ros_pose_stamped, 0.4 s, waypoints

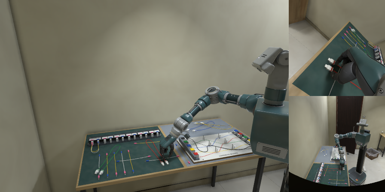R 539 59 46, 0 0 -100, 57 82 0, 13, tips 15 27 124, 15 66 125, 7 44 74, -10 40 66, -21 39 60. Base. Camera 89 929 745, 55 -78 -29, -82 -57 -2
pose: {position: {x: 0.5394, y: 0.0592, z: 0.0457}, orientation: {x: -0.300, y: -0.954, z: 0.000, w: 0.000}}
gripper: {position: 0.0134}
thumb: {thumb_x: 0.0153, thumb_y: 0.0267, thumb_z: 0.1241}
index: {index_x: 0.0152, index_y: 0.0662, index_z: 0.1253}
middle: {middle_x: 0.0065, middle_y: 0.0439, middle_z: 0.0742}
ring: {ring_x: -0.0096, ring_y: 0.0405, ring_z: 0.0664}
little: {little_x: -0.0210, little_y: 0.0392, little_z: 0.0595}
base: {forward: 0.0000, left: 0.0000, turn_left: 0.000}

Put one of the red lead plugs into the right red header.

pose: {position: {x: 0.5388, y: 0.0596, z: 0.0164}, orientation: {x: -0.304, y: -0.953, z: -0.001, w: 0.000}}
thumb: {thumb_x: 0.0157, thumb_y: 0.0263, thumb_z: 0.1245}
index: {index_x: 0.0150, index_y: 0.0668, index_z: 0.1258}
middle: {middle_x: 0.0065, middle_y: 0.0440, middle_z: 0.0743}
little: {little_x: -0.0207, little_y: 0.0392, little_z: 0.0595}
base: {forward: 0.0001, left: 0.0001, turn_left: 0.000}
